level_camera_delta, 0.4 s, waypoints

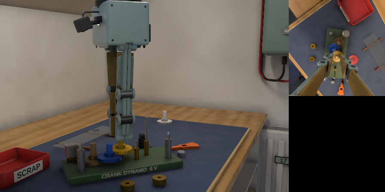R -49 164 632, 0 100 0, -38 0 93, 27. Camera 259, 0 16 99, 100 0 0

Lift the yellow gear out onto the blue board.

R499513499
